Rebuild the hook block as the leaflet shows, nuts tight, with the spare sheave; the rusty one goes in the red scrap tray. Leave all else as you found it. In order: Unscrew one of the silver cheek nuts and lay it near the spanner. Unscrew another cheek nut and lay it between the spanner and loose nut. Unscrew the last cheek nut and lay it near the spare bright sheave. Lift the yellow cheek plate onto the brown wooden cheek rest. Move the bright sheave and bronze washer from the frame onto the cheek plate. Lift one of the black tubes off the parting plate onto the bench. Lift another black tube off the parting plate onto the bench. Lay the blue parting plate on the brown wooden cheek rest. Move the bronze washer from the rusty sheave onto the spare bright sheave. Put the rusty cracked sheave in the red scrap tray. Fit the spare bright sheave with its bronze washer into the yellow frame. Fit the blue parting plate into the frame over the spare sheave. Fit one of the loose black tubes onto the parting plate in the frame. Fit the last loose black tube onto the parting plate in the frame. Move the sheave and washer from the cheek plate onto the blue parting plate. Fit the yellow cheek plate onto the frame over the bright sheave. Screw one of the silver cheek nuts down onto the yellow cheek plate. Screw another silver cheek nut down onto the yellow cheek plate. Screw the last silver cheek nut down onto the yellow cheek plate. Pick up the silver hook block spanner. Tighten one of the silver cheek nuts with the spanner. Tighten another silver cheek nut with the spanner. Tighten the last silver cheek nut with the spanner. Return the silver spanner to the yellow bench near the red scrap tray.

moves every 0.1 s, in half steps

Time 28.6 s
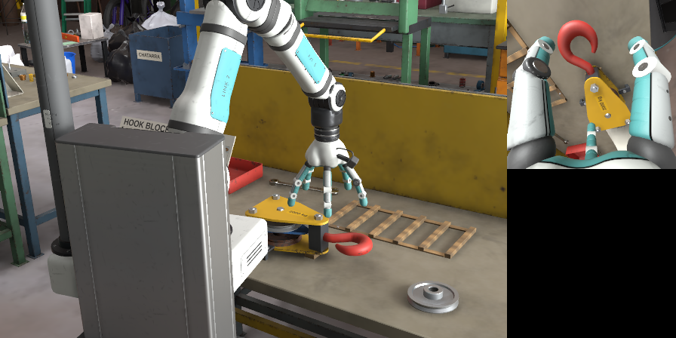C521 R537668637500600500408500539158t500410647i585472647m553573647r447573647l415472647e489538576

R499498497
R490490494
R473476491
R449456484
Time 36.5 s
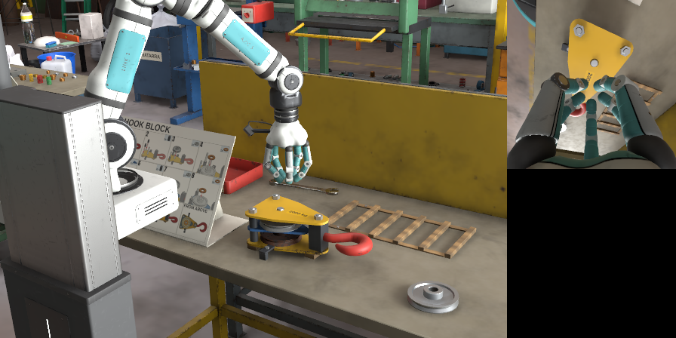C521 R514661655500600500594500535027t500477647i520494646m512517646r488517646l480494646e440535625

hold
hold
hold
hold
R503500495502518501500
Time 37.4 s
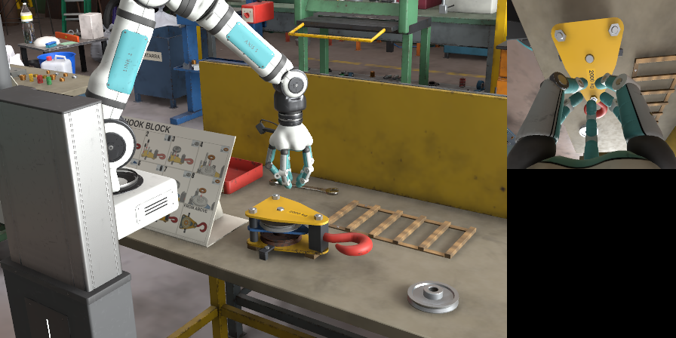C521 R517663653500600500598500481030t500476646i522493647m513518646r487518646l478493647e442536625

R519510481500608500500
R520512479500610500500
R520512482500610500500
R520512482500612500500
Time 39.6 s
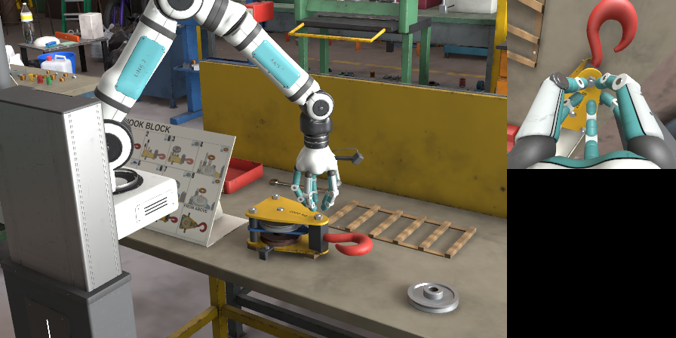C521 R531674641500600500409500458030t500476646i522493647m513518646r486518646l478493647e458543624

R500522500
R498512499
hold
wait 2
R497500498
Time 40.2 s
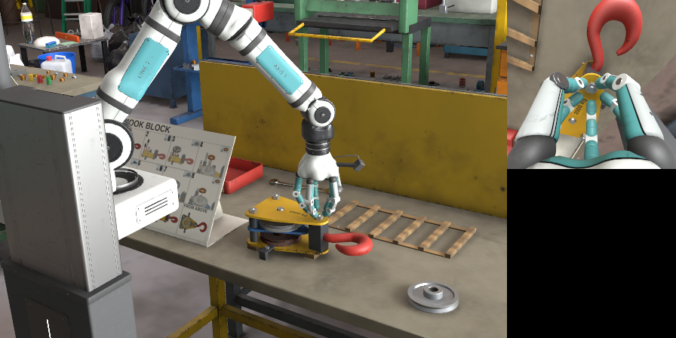C521 R532677641500600500409500458030t500476646i522493647m513518646r486518646l478493647e460545625

R497504498
R498506499
R498508499
R498508499
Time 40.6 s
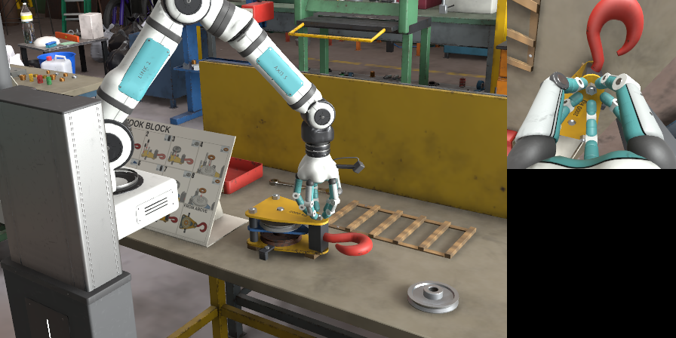C521 R532679641500600500409500458030t500476646i522493647m513518646r486518646l478493647e460545625

R498508499
R498508499
R498508499
R498508499
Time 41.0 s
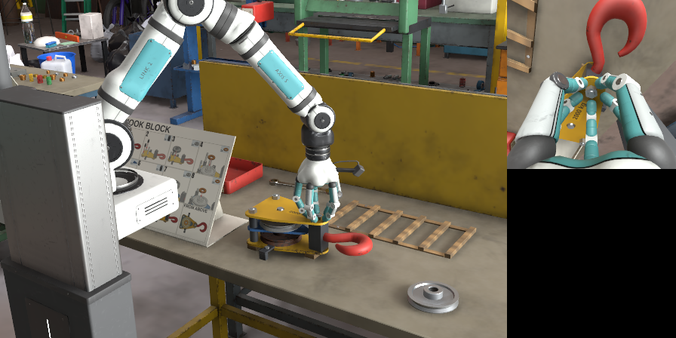C521 R532681641500600500409500458030t500476646i522493646m513518646r486518646l478493647e462546625

R498510499
R498498499
hold
hold
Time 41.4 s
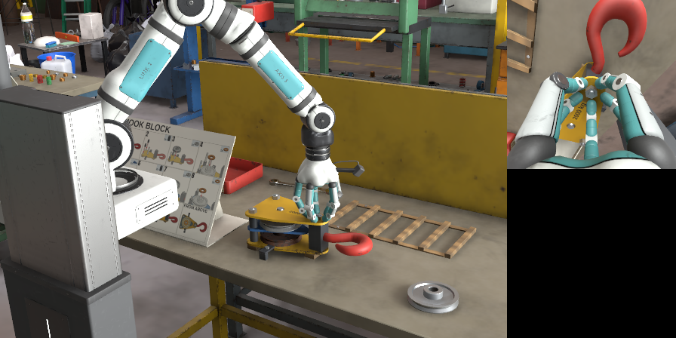C521 R532681641500600500409500458030t500476646i522493647m514519646r486519646l478493647e462546625

hold
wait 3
R498500499500498500500t500503500i497501500m498497500r502497500l504501500
R498500499500496500500t500504500i495502500m497496500r503496500l505502500
R497500498500490500500t500504500
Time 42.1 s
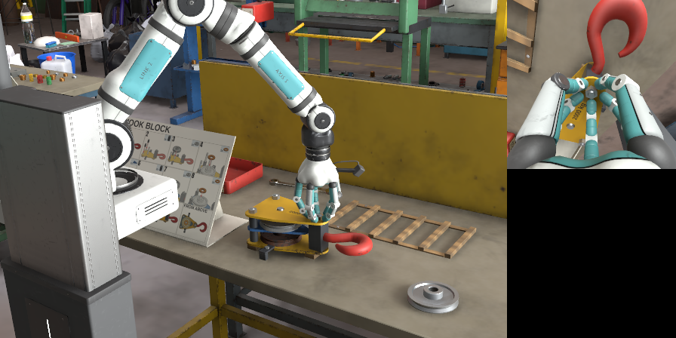C521 R532681641500600500410500457026t500479646i520493647m512517647r488517647l480493647e462546625

R497502498500478500500t500504500i495502500m497496500r503496500l505502500
R498502499500446500500t500501500i499500500m500499500r501499500l501500500
R498500499500412500500t500503498i495502497m497495497r504495497l506502497
R498502499500396500500t500507496i489503493m493490493r507491493l511505493
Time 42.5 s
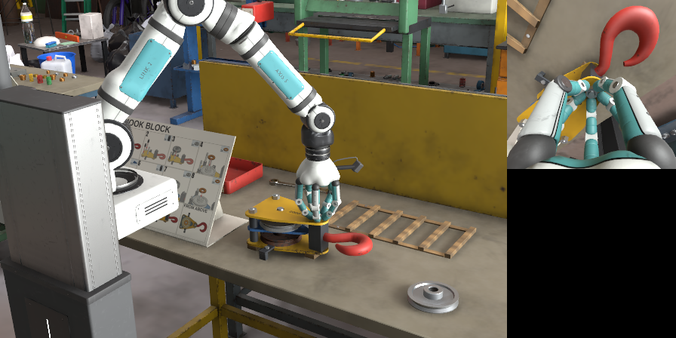C521 R531681642500600500433500426019t500482646i517495646m510514646r490514646l484493646e462546625

R499500497500394500500t500511494i483505490m490486490r510486490l517507490
R498498499500394500500i484503491r509488492l515506491
R498498499500394500500i484502491m493488492r509489492
R498498499500394500500r509490492
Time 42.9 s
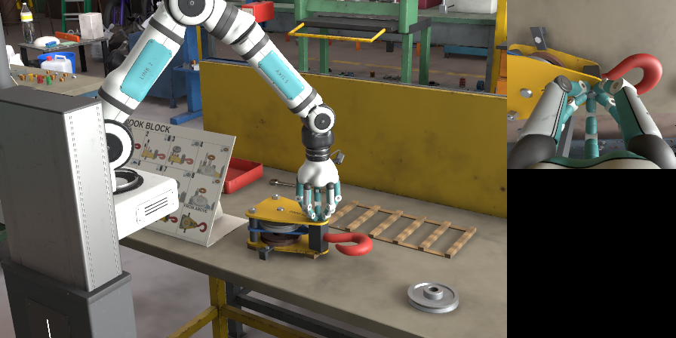C521 R532681641500600500505500400015t500483645i515497645m508512645r491511645l486494645e462546625

R498498499500394500500i484501491
R498498499500396500500
R498498499500396500500
R498498499500394500500
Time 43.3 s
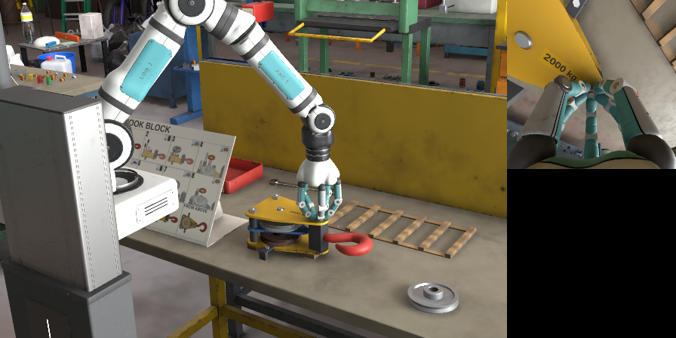C521 R532681641500600500574500432015t500483645i515497645m508512645r491511645l486494645e462546625

R498498499500394500500
R496498500500394500500i483500491m494487492
R496498500500394500500
R497498498500394500500
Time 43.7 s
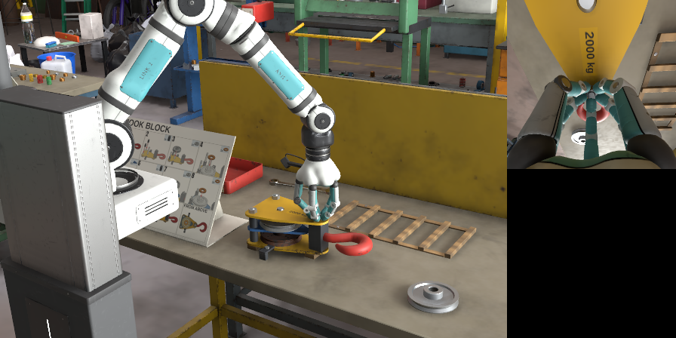C521 R532681641500600500600500505015t500483645i515497645m508512645r491511645l486495645e462546625

R497498498500394500500
R497498498500394500500
R497498498500394500500
R497498498500396500500i483500491r509490493l515504491
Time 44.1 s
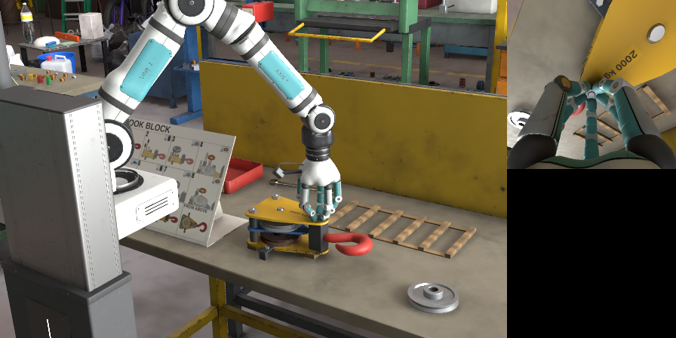C521 R532681641500600500567500574015t500483645i515496645m509512645r491512645l486495645e462546625

R497498498500396500500
R497498498500394500500
R497498498498394499500
R497498498498394499500
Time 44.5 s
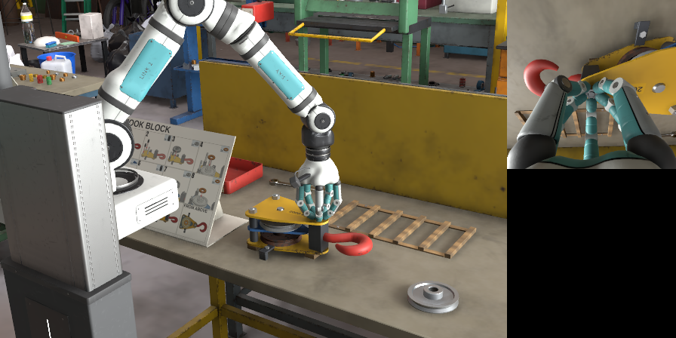C521 R532681642500600500495500600015t500483645i515496645m509512645r492512645l486495645e462546625

R497498498499394502500
R498498496499394502500t500511494r508490493
R498498496500394500500
R498498496500394500500
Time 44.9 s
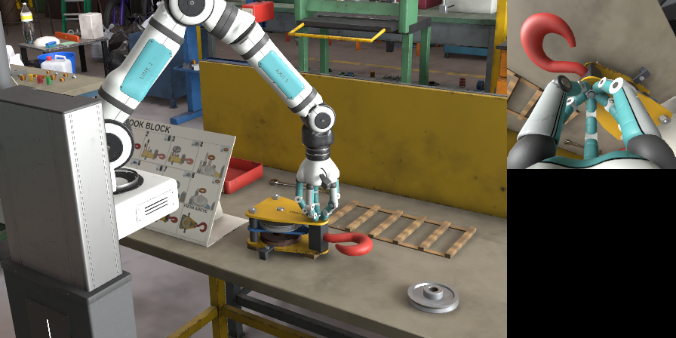C521 R532681642500600500426500567015t500483645i515496645m509512645r491511645l486495645e462546625

R498498496500396500500
R498498496500396500500
R498498496500422500500i482499490m494488493r509491493
R499498497500464500500
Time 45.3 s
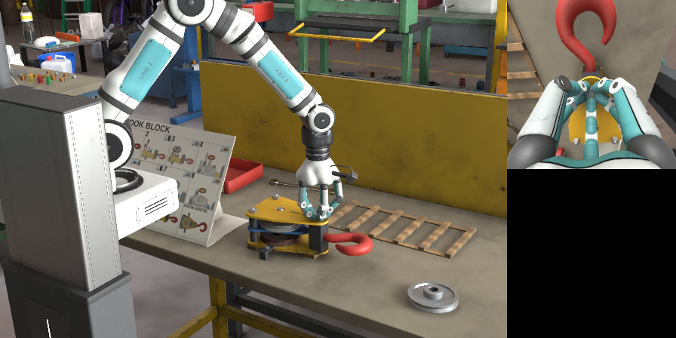C521 R531681642500600500400500503015t500483645i515496645m508512645r491511645l486494645e461546625

hold
hold
R499496497t500508496i488501493m496492495r506493495l511502494
R499494497500504500500t500502499i496500499m499498499r502498499l503501499
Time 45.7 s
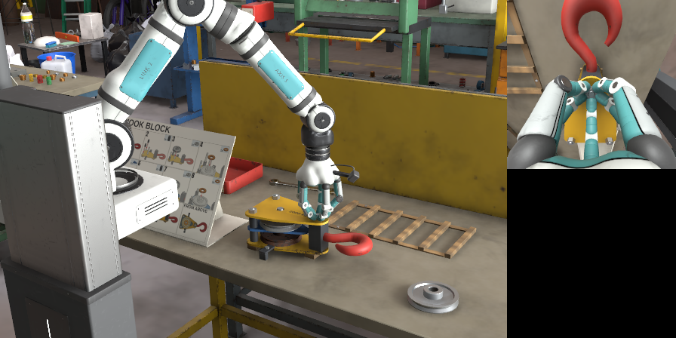C521 R531681642500600500400500499015t500483645i515496645m509512645r492512645l485495645e462546625

R499492497500512500500t500499500i501500500m500501500r500501500l499500500
R499492497500524500500r500501500
R499494497501556498500t500499499i501500499m500501499r500500499l500500499
R498496499501588498500m501501500r499500499l500499499
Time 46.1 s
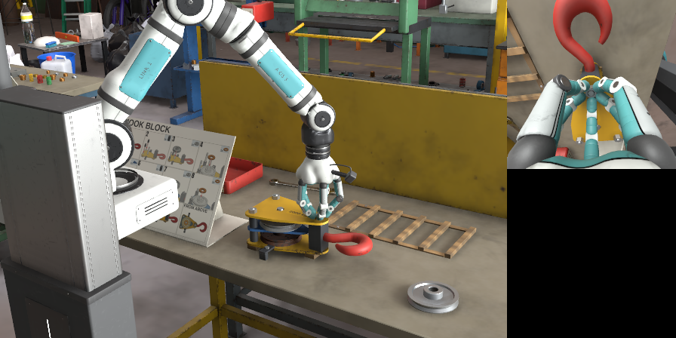C521 R532680641500600500402500520018t500482645i516496645m509513645r491514646l483495646e461546625

R498498499500602500500t500497500i504499500m502503500r498502499l498498499
R498500499500604500500t500493501i507497501m505507501r494507500l493497500
R498500499500606500500i507497501m505507501r494508501
R498498499500606500500i506497501l494499501
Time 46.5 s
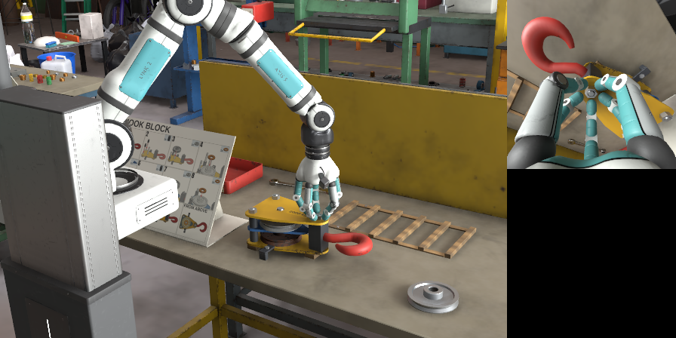C521 R531680641500600500444500583030t500476646i522493646m513518645r487519645l478492645e461546625

R498498499500606500500t500498501m503503501r498503501
R498500499500606500500r499501501l498500501
R498500499500604500500
R498498499500604500500
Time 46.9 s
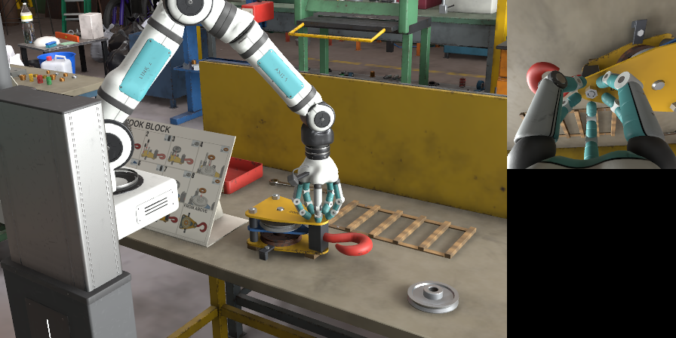C521 R532680641500600500519500598037t500474647i525492646m515521646r484522646l475492646e461546625

R498498499500606500500
R498498499500606500500
R498498499500606500500
R498498499501606498500
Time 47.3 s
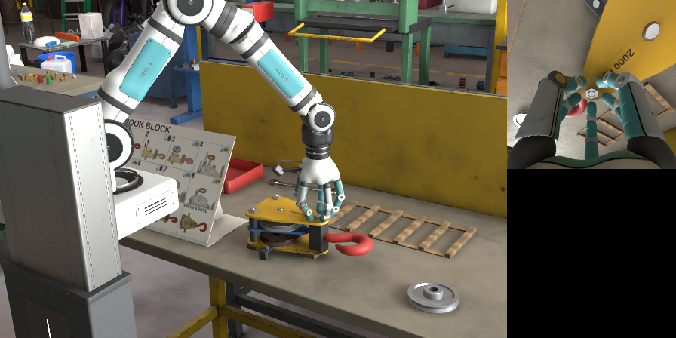C521 R531680641500600499583501556037t500474647i525492646m516521646r484522647l475492647e461546625

R498498499501606498500
R498498499500604500500
R498498499500604500500
R498498499500606500500
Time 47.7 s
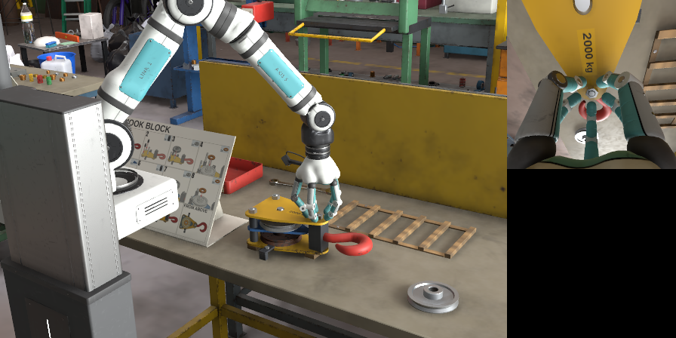C521 R531680641500600499598500481037t500474647i525492646m516521646r484522647l475492647e461546625

R498498499501606498500
R499500497501606498500
R499498497500606500500
R498498499500606500500
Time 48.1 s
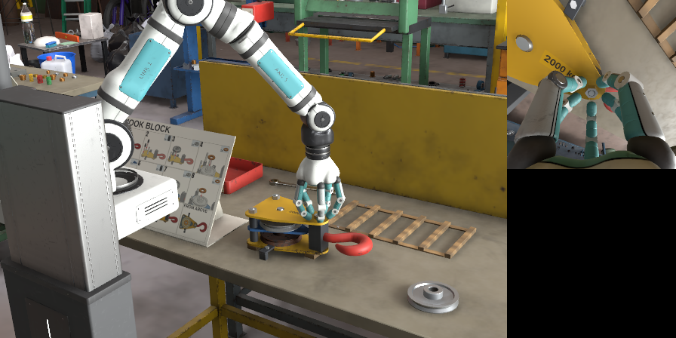C521 R532680641500600500556500417037t500474647i525492646m516521646r484522647l475492647e461546625

R498498499500604500500
R498498499501604498500
R498498499501606498500
R497498498500606500500
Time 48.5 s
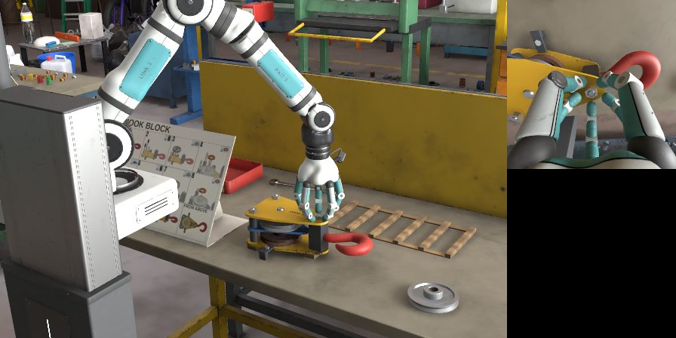C521 R532680641500600500481500402037t500474647i525492646m516521646r484522647l475492647e461546625

R497498498500606500500
R498500499500606500500
R498498499500604500500
R498498499500578500500
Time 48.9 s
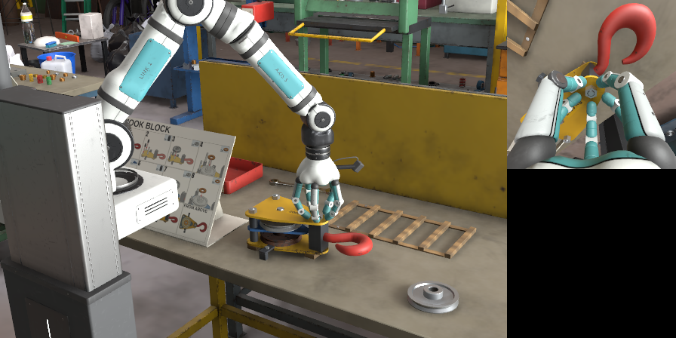C521 R531680641500600500417500444037t500474647i525492646m516521646r484522647l475492647e461546625

R498498499500536500500
hold
hold
R498500499t500502500i499501500m499499500r501498500l502501500
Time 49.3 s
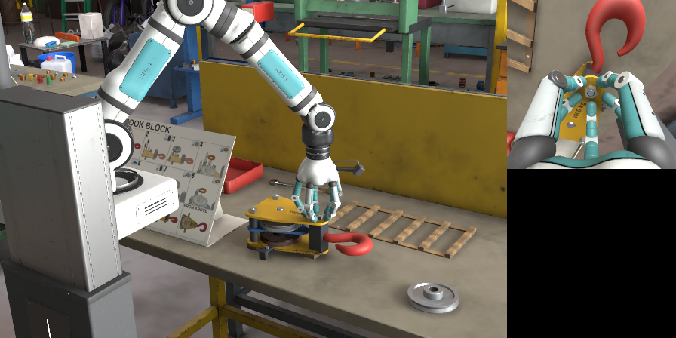C521 R531680641500600500409500458037t500474647i525492646m516521646r484522647l475492647e461546625

R498502499501494498500t500506500i495502500m497496500r503496500l505502500
R498504499501488498500t500505500i492503500m495493500r505493500l508503500
R498502499500478500500t500505500i496501500m497496500r503496500l505502500
R498502499500446500500t500505500i495501500m497496500r503496500l505502500
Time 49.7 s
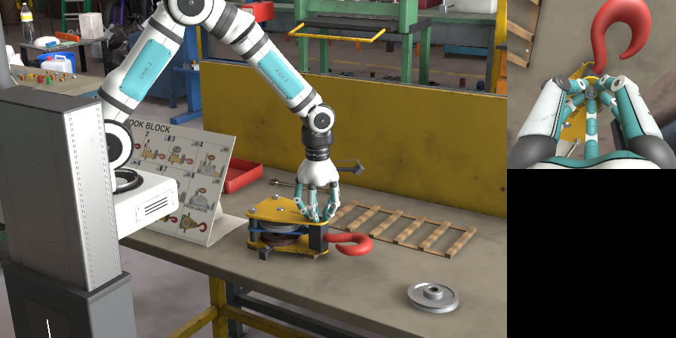C521 R532681641500600500413500450025t500479647i519494647m512516647r488516647l481494647e462546625

R498502499500414500500t500501500i499500500m499499500r501499500l501500500
R497500498500398500500t500504498i492503497m495494497r505494497l507502497
R497500498500394500500t500509495i486505492m492489492r509489492l514505492
R498500499500392500500t500512493i483506490m489486490r511485490l517507489
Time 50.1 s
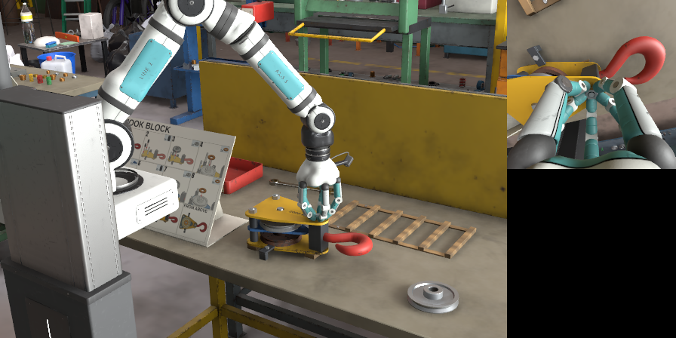C521 R532681641500600500475500403015t500483645i516496645m508513645r491512645l485494645e462546625

R498498499500394500500i484504491m492487491r509488492l515506491
R498498499500394500500i484502491
R498498499500394500500t500510495
R498498499500394500500
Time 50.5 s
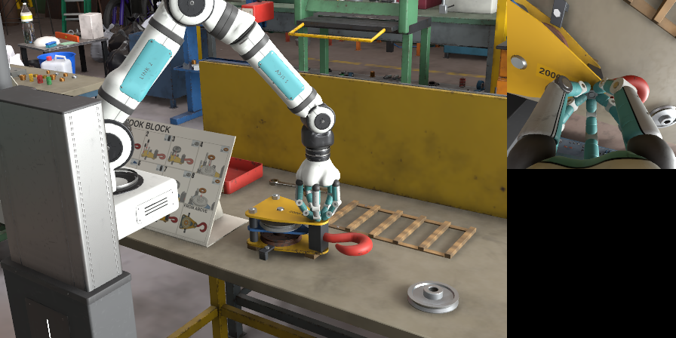C521 R532681641500600500551500414014t500484645i516497645m508513645r491511645l486495645e462546625

R498498499500394500500
R498498499500394500500
R498498499500396500500
R498498499500396500500i484501491m493487492
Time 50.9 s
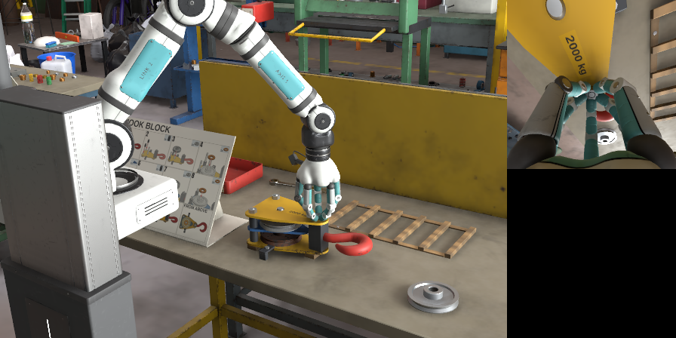C521 R532681641500600500597500475014t500484645i516497645m508513645r491511645l486495645e462546625

R498498499500394500500
R497498498500394500500
R497498498500394500500i483500491m494487492r509490492
R497498498500394500500
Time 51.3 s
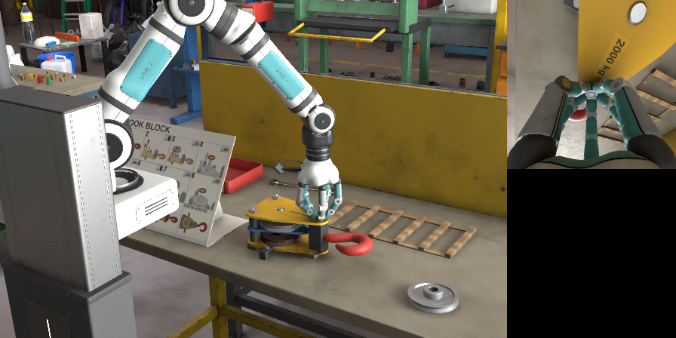C521 R532681641500600500586500551015t500484645i516496645m509512645r492512645l486495645e462546625

R497498498500394500500
R497498498500394500500
R497498498500394500500
R497498498500394500500r508489492l514503492
